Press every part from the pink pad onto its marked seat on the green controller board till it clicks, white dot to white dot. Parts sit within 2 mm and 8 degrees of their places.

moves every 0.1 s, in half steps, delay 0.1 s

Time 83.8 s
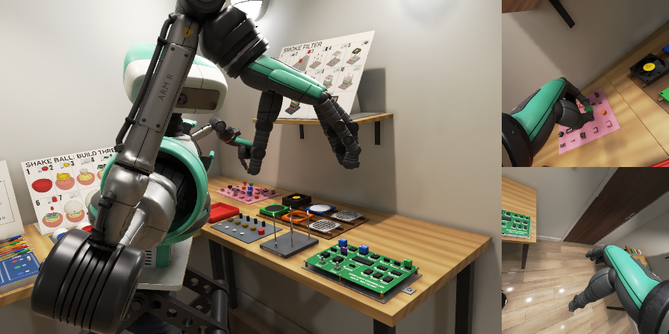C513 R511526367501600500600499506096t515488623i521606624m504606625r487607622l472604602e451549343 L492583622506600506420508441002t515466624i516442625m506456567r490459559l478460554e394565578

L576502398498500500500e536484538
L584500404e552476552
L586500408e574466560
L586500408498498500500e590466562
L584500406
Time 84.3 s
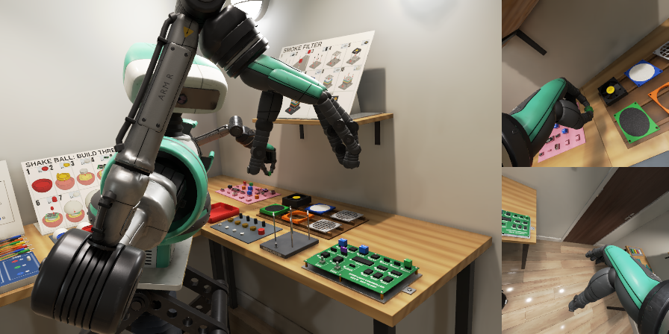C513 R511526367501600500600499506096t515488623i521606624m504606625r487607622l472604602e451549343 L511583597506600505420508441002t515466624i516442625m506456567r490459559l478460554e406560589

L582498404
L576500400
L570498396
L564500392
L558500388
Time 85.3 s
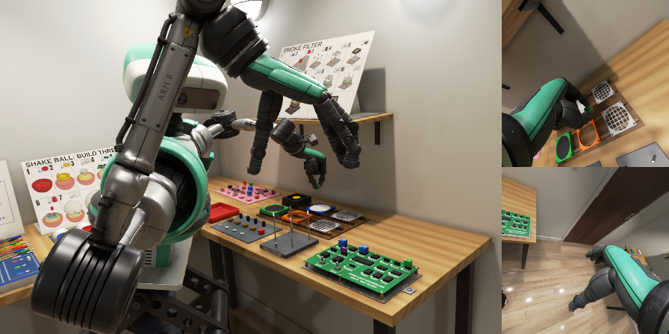C513 R511526367501600500600499506096t515488623i521606624m504606625r487607622l472604602e451549343 L548583536507600505421508439002t515466624i516442625m506456567r490459559l478460554e482533588

L550498384e604476410
L550498384500500500500e594484402
L550502384e582492398
L550508386e570498394
L550516388498498498500e560506390
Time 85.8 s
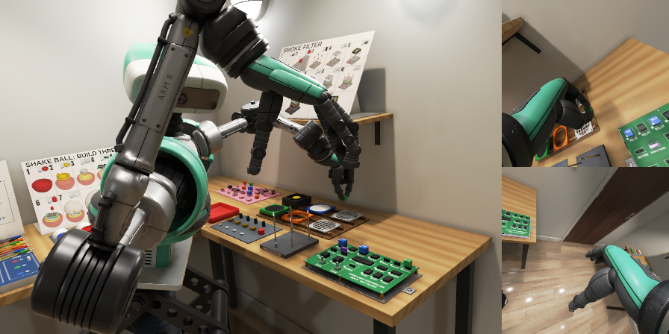C513 R511526367501600500600499506096t515488623i521606624m504606625r487607622l472604602e451549343 L560583507506600505422508438002t515466624i516442625m506456567r490459559l478460554e503528567

L548532390
L546546394
L546554398
L546556402500500498500e520536384
L538556418e510542400
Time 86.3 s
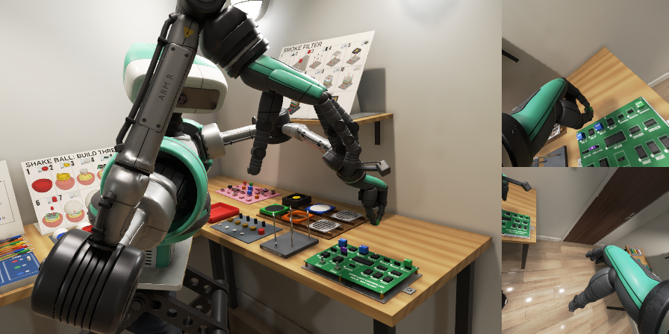C513 R512526367501600500600499506096t515488623i521606624m504606625r487607622l472604602e451549343 L574595474506600505423507437002t515466624i516442625m506456567r490459559l478460554e516537529

L528552438e502554428
L516544468e500548462
L508532492e500534490
L504518504
hold
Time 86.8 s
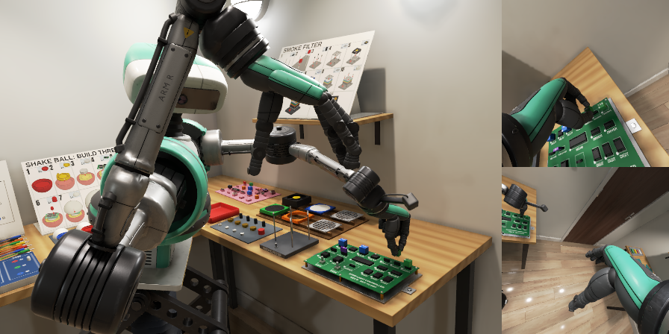C513 R511526367501600500600499506096t515488623i521606624m504606625r487607622l472604602e451549343 L579606462506600505423508437002t515466624i516442625m506456567r490459559l478460554e516546518

hold
hold
hold
hold
hold
hold
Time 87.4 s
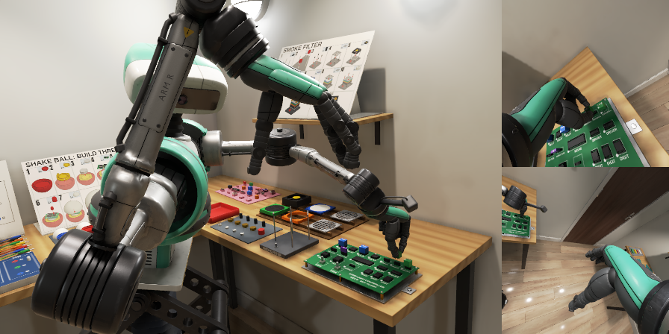C513 R512526367501600500600499506096t515488623i521606624m504606625r487607622l472604602e451549343 L580607463507600505423508437002t515466624i516442625m506456567r490459559l478460554e516547519

L500502500500498500500
L500506500500496500500e498514496
L500506500e498520498
L500506500e498518500
L500508502e500516502
L500508502e500516502
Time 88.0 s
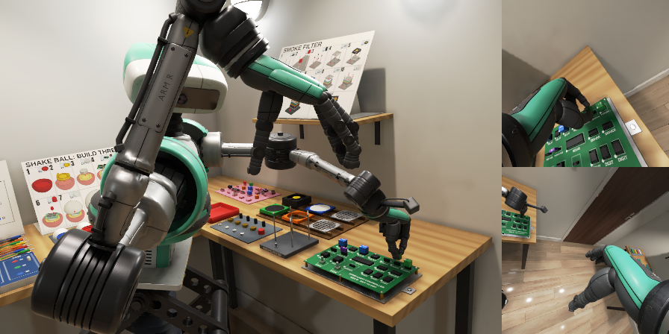C513 R511526367501600500600499506096t515488623i521606624m504606625r487607622l472604602e451549343 L580608463506600505424508436002t515466624i516442625m506456567r490459559l478460554e516551519

L500506500e498516500
L500506500e498514500
hold
hold
L500500500
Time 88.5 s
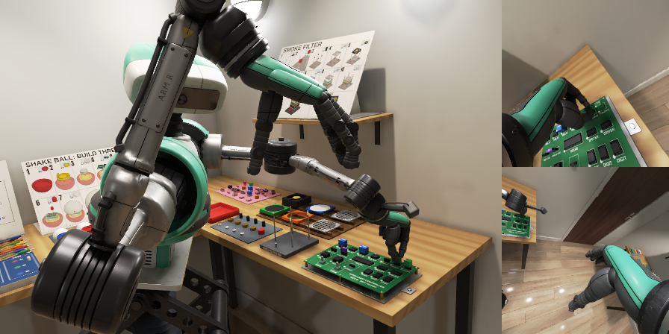C513 R511526367501600500600499506096t515488623i521606624m504606625r487607622l472604602e451549343 L580610463507600505424508436002t515466624i516442625m506456567r490459559l478460554e515554519

hold
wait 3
L498500500
hold
hold
L500504502t501491498i501508498
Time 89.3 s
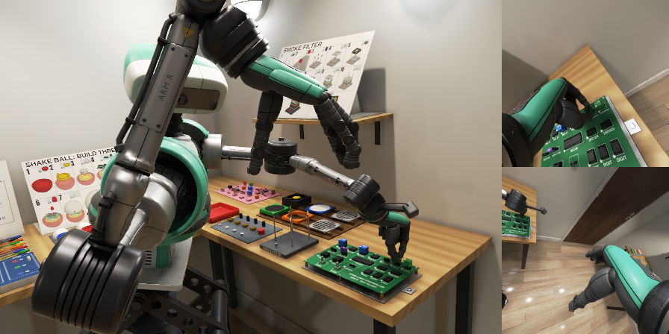C513 R511526367501600500600499506096t515488623i521606624m504606625r487607622l472604602e451549343 L579610463507600505424508436002t515466624i516442625m506456567r490459559l478460554e515554519

L500506502t502482494i503517494
L498508500t504472489i505526488m500500499r500499499
L498512500t504470487i506528486m500500498l500499498
L498516502i506529485m500500497r499499498
L498518502
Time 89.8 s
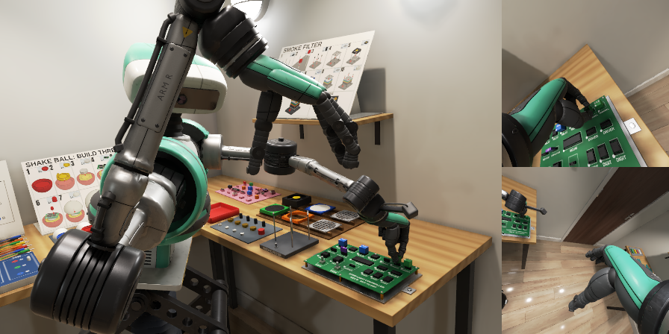C513 R511526367501600500600499506096t515488623i521606624m504606625r487607622l472604602e451549343 L579610463507600505424509436000t516464624i516443625m507456565r490458558l478459552e515554519

L498522502m500499498r500499498
L498522502r500499499l501499499
L498522502
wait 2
L500510502t501485495i503516494
L502500500t500501500i500501500
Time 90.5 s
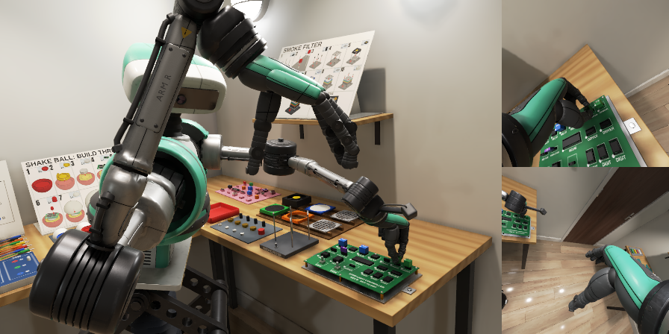C513 R511526367501600500600499506096t515488623i521606624m504606625r487607622l472604602e451549343 L579611463507600505424509436000t516464624i516443625m507455563r490457556l478458551e515554519

L502500500i500499500
Lt500501500i499498500
Lt501501500i500498500
Lt501502500i500498500
Li500498500
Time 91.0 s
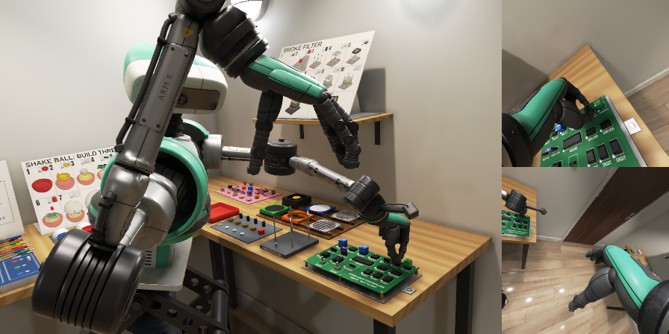C513 R511526367501600500600499506096t515488623i521606624m504606625r487607622l472604602e451549343 L579611463507600505424508436005t516467624i516440626m507455563r490457556l478458551e515554519

hold
Lt499501500i499498500m500502503r500502503l500502504
L500498500m500501504r500501503l500501503
L500494500m500501507r500502506l501502505
L500488500m500500505r500500504l500500503
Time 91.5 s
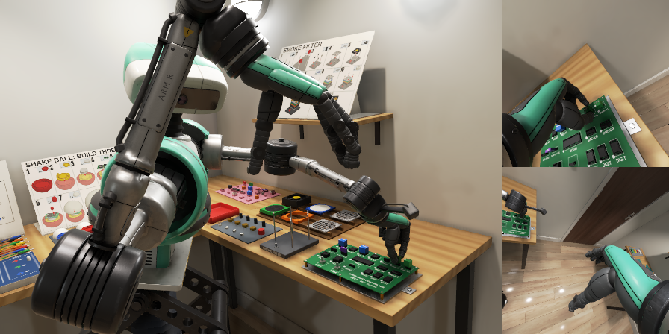C513 R511526367501600500600499506096t515488623i521606624m504606625r487607622l472604602e451549343 L579610463507600505424508436007t515469624i515437626m507456567r490459560l478460555e515554519

L500478502r500500504l500500503
L498466506m500500502r500500502l500500502
L490450522m500500502r500500502
L478438544t500502500i500499499m499500502l500500501e504466560
L466436574500502500500m499500502r500501501l500500501e500464592
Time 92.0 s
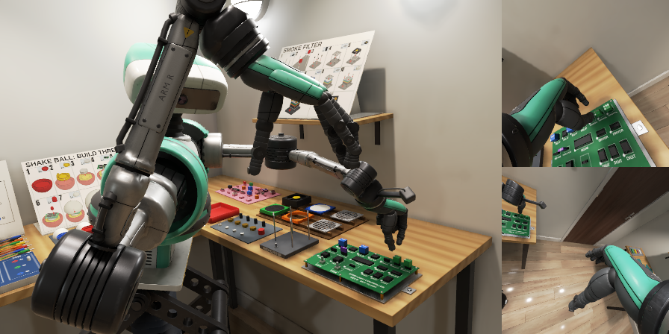C513 R512526367501600500600499506096t515488623i521606624m504606625r487607622l472604602e451549343 L577599468507600505424508436007t515469624i515437625m506456572r490459565l478460558e516549526

L458438598i500499500m500500502r500501501e490470612
L454442608r500501501l501501501e478476616
L452446610m500500501e468464612
L450460612502502502500e456460612
L448476614e444476614
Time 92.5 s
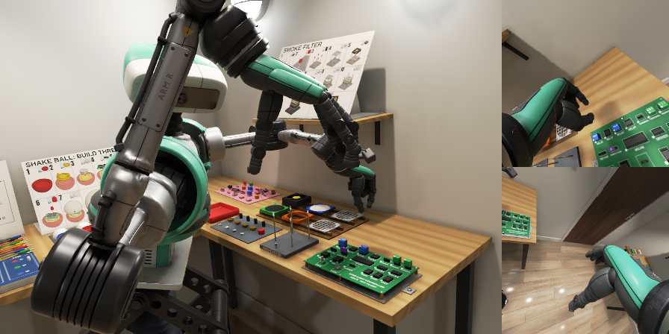C513 R511526367501600500600499506096t515488623i521606624m504606625r487607622l472604602e451549343 L565585496508600505423509437009t515471624i515436625m506456574r490460566l479461560e510540557

L448488616e432490612
L445498618e420498608
L445498620500502502500
L445500620
L445500618
